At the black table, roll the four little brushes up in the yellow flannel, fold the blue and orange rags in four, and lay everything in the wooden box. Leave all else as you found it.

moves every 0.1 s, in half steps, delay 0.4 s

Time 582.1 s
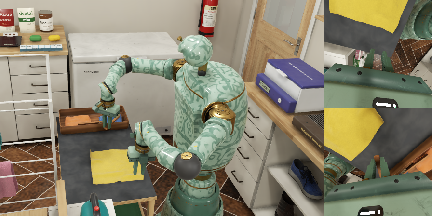C531 R454763631500600500406500534014e469708703 L495766553493600498596507528022e537704493

R534516446500474500500 L498492482501500496500
R532518449500478500500 L499494487
R529518449500480500500 L500498493
R528518451500482500500
R528520451500484500500
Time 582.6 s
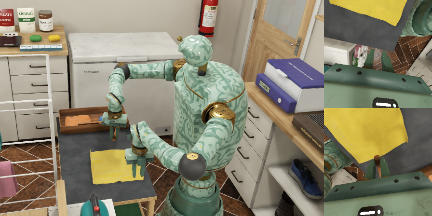C531 R465767615500600501400500504014e466711688 L495763546499600500596501527022e541702491

R526520450502484501500
R526522450502484501500
R524522453500486500500
R522522459500490500500
R517522466499490502500
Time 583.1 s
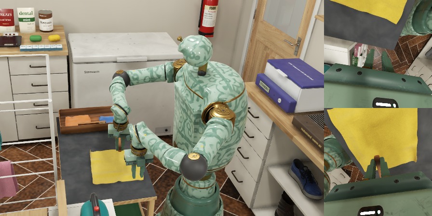C531 R473773600500600503401501485014e466716670 L494763545500600500596500528022e542702490

R514522473
R510520480500496500500
R506516487e511520488
R502516494e508520496
R502518497
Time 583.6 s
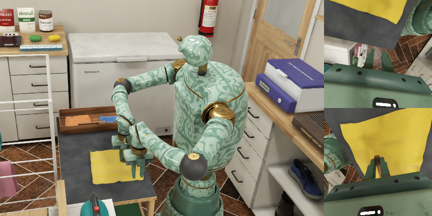C531 R477779590500600503403500476014e469720660 L494763545500600500596500527022e542702490

R502518497
R502514497
R501512498
R501510498 L502498501
R501508498
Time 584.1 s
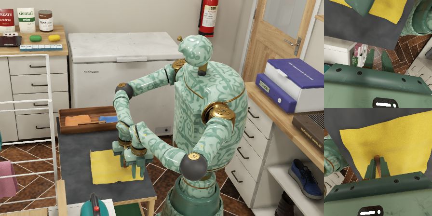C531 R478784587500600503403501474014e471725657 L494763545500600500596500527022e542702490

hold
hold
R502500501
hold
hold
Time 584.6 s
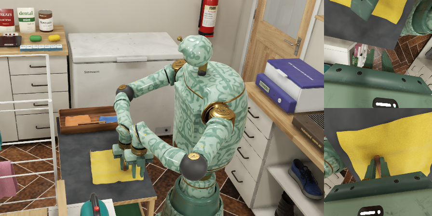C531 R479787586500600503403501475014e472727656 L495763545500600500596500527022e542702490

hold
R501498498
R501498496
R502498494
R503498495
R502500497
R501500498
R501500498
hold
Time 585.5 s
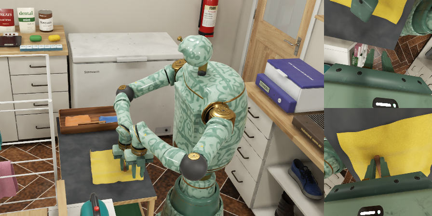C531 R479787586500600503403501475014e473727655 L495763545500600500596500527022e542702490

hold
hold
R502500501500500500510
R502498501500500500505
hold
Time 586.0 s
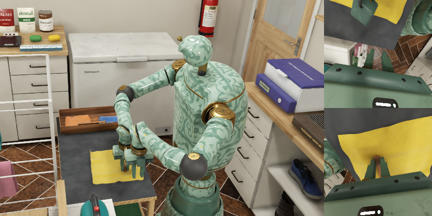C531 R479788585500600503403501474014e473727655 L495763545500600500596500527022e542702490

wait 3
R500496500
R500488503
R498478506497502500500
R499468509
R497464510500504500500
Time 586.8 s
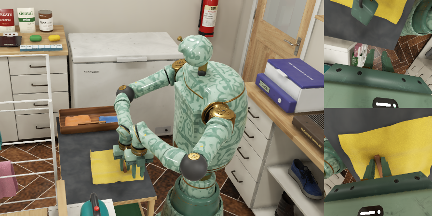C531 R479787585500600503403501474019e473727655 L495763545500600500596500527022e542702490

R498464513500504500500
R494468518498506499500
R493472524498508499500
R486472534500512500500
R480474545500518500500
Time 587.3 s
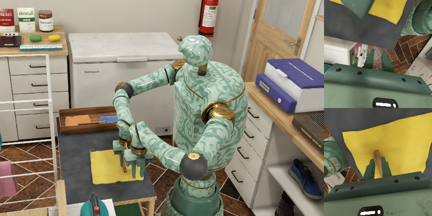C531 R479781587500600502403500476019e471723657 L495763545500600500596500527022e542702490

R476474554498522499500
R473476562498524499500
R468478568500526500500
R467480570500528500500e497486569
R466482569500528500500
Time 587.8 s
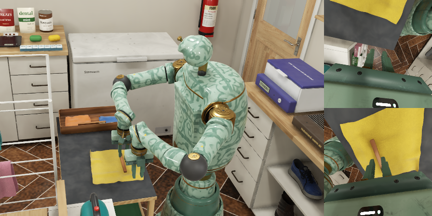C531 R475773596500600501401500488019e466716669 L495763545500600500596500527022e542702490

R467486567501528498500
R467488567501530498500
R468492566500530500500
R466494564500530500500
R465494566500532500500
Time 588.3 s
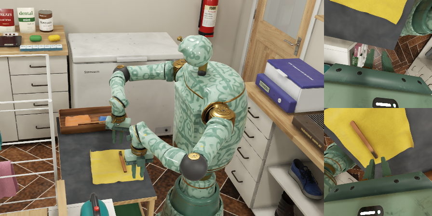C531 R467768612500600499401500511019e466712684 L495763545500600500596500527022e542702490

R462494567502534501500
R461494568503534500500
R461496568501534498500
R462496567500534500500
R462496564500536500500
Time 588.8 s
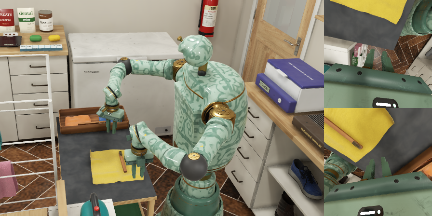C531 R458766630500600499408501539019e469709702 L495763545500600500596500527022e542702490

R464496561502534501500
R467498557502532501500
R469498554500528500500
R470500550500528500500
R472502546502526501500
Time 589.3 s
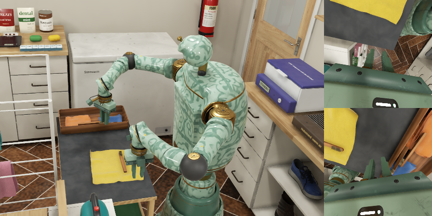C531 R447764648501600499425501566019e474706715 L495763545500600500596500527022e542702490

R473508545502526501500
R474512543500526500500
R475516539500524500500
R476520537500522500500
R482520529500520500500
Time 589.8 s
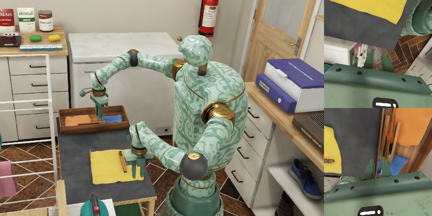C531 R439764662500600499446501584019e478705722 L495763545500600500596500527022e542702490

R488518521500514503500
R492518514500510503500
R497518508500506500500
R499520504500504500500
R499520502
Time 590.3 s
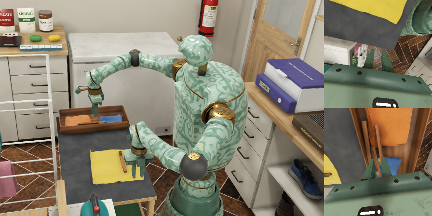C531 R432769672501600499465501594019e481707725 L494763545500600500596500527022e542702490

R500518503500502500500
R500518503500502500500
R499516502500502500500
R500512500
R500508500
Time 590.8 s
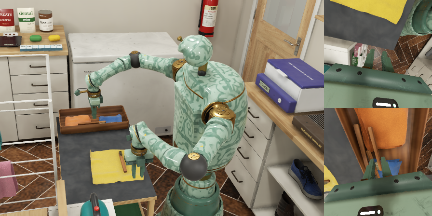C531 R431775674500600499471501596019e481709725 L494763545500600500596500527022e542702490

hold
hold
R503498500
hold
hold
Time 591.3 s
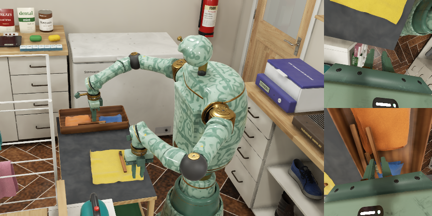C531 R431779675500600499472501596019e481711725 L495763545500600500596500527022e542702490

R500502500
R500506500
R503510500
R503512500
R502512501
R502514501
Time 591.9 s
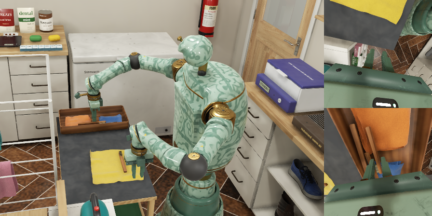C531 R431779675500600499472501596019e481711725 L495763545500600500596500527022e542702490

R503514500
R503512500
R502508501
R502506501
hold
